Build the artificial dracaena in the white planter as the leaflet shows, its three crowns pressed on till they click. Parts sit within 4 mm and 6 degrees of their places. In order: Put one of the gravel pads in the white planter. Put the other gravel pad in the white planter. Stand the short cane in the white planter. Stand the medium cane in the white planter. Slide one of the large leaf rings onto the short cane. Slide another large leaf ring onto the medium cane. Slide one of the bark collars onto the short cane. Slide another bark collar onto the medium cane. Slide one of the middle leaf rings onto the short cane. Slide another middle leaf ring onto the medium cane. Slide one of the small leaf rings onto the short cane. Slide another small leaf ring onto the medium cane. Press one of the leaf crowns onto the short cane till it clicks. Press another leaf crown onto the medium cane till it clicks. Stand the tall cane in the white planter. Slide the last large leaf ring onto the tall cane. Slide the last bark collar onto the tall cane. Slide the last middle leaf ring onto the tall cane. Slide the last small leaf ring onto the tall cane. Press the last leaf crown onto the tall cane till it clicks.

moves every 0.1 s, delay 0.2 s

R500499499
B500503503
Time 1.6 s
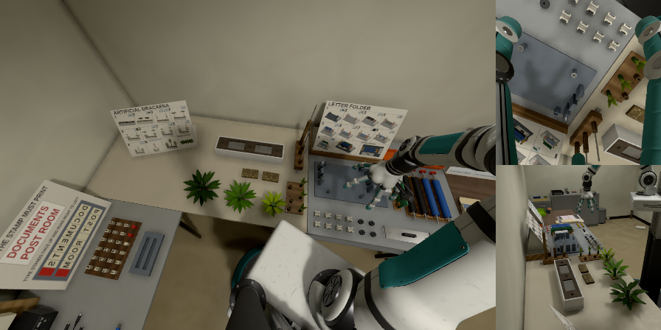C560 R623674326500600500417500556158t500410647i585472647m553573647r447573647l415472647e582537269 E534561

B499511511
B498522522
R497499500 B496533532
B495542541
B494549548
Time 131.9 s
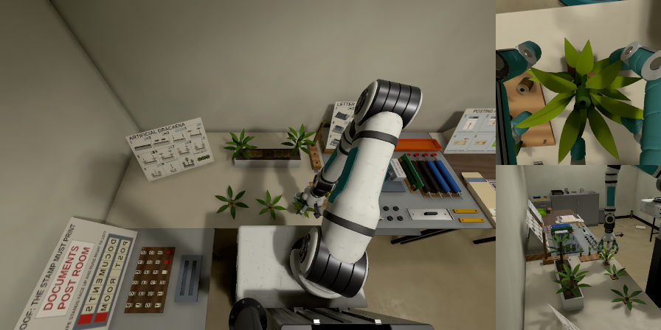C557 R580733342500600500448500586105t500433647i556481646m534546646r466547646l443481646e577568334 E500557

R495472503500499500500i490502500l510502500
R488473511500498500500m497496500
R478474521499496500500t500504500i494500500m500499500r501497500l506499500
R470474529499495500500t500503500i496499500m501501500r500499500l504498500
R465475533500495500500t500501500i497498500m502502500r499500500l502498500
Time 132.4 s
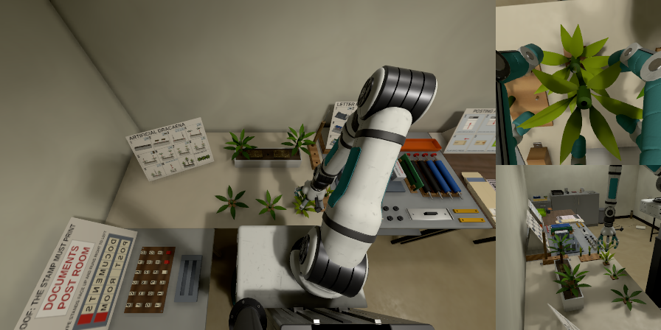C557 R576720346500600500447500585098t500435647i555483646m530542647r468544647l445483646e571558329 E500557

R463476535500494500500i498498500m502502500r499501500l502498500
R463477535500494500500t500503500i497499500m500500499l503499500
R464478536500494500500t500504500i495499500m499498499r501498499l506500500
R464479536500493501500t500506500i492500500m497496499r503496499l507500500
R463479536501493501500m498497500
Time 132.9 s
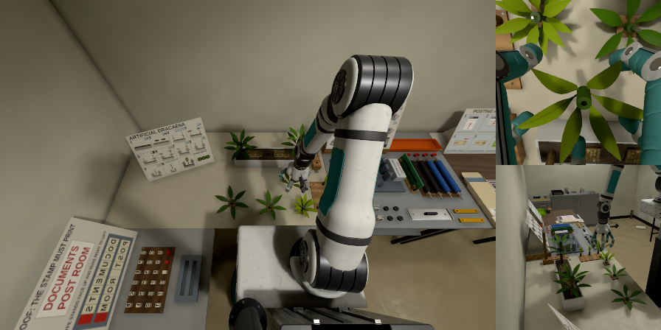C557 R557707364502600499438502579100t500435647i556482646m532544646r467545647l444482646e555551325 E500557

R463480536501493500500t500505500i493500500r501498500
R464480536500493500500t500503500i495499500m500499500r500500501l505499500
R464481536500493500500t500502500i497498500m501501500r499501500l503499500
R463481536500493501500t500501500i498498500m502502500r499502500l502498500
R463482536500493501500
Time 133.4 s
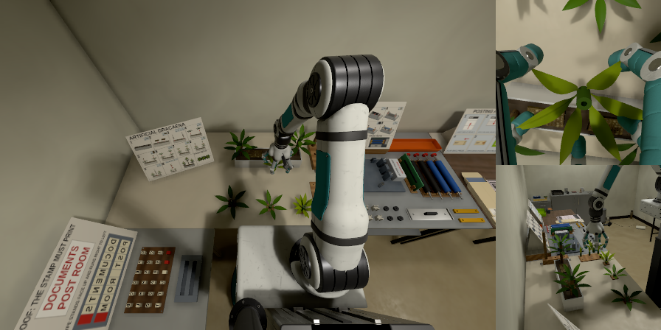C557 R537697384502600500428502570099t500435646i555482646m531543646r468544647l445483646e543551325 E500557

R463482537500493500500t500503501i496499500m500499500r500499500l504499500
R463483537501494500500t500505501i493500500m497496500r502496500l507500500
R463483537501494500500t500507501i491500500m496495500r504494500l509501500
R463484537500494500500t500506500r503495500l509500500
R463485537500494500500t500505500i493499500m499498500r502498500l507499500
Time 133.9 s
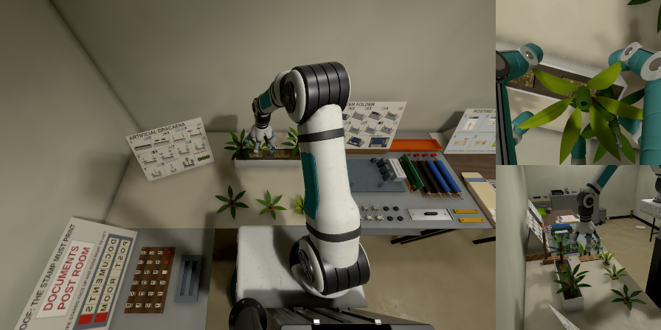C557 R516687404503600500420502560099t500435647i555482646m531543646r468544647l445482646e534557329 E500557

R463487537501494500500t500503500i495499500m500499500r499500500l505498500
R466492532501495501500t500502500i497498500m501501500r498501500l504498500
R473498526500497501500t500501500i498498500m502501500r498502500l503498500
R483505517501498500500t500502500m502501500r498502500l503498500
R493513507501499500500t500504500i496499500m500499500r500499500l504499500
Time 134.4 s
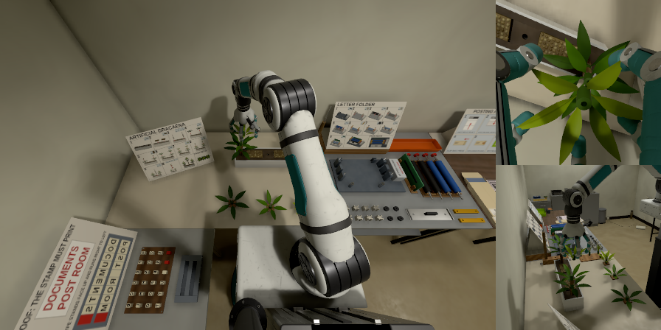C557 R497682423503600500415503552099t500435647i555482646m531543647r468544647l445482646e525570337 E500557

R499513501t500506500i493500500m498497500r502497500l506499500
R501506499t500506500i492500500m497496499r503495499l508500500
Rm497497500r503497500
Rt500504501i494499500m499499500r501498500l506499500
Rt500503500i495499500m501500500r500501500l504498500
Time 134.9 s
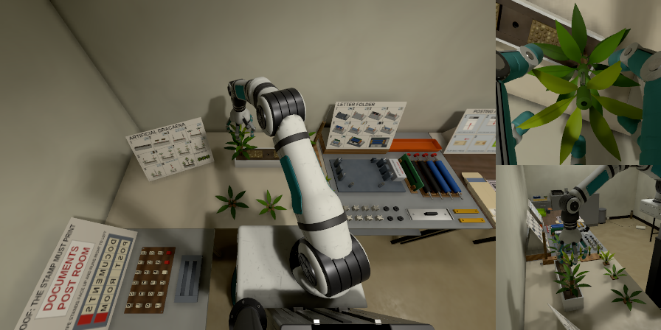C557 R493687427503600500414503551098t500435647i555482646m531542646r468544647l445483646e522579340 E500557

R502502499t500502500i497498500m502502500r498501500l503498500
R503507498t500502500r498502500l502498500
R503510498t500503500r499501500l503498500
R502508499t500505500i494499500m498498500r502497500l506499500
R501507499t500507500i492500499m497496499r503495499l508500499
R501507498m497495499r503495499l509500499
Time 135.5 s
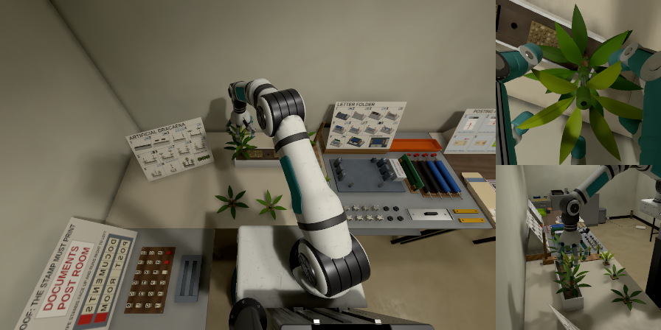C557 R494689427503600500414503551101t500435647i555482646m532544647r467545647l444482646e522580341 E500557

R501505498t500504501i493499500m498498500r502498500l507499500
R501502499t500503500i496498500m500501500r500501500l504498500
Rt500501500i498498500m502502500r498503500l502498500
Ri498498500m503503500r497503500
Rt500504500m501500500r499500500
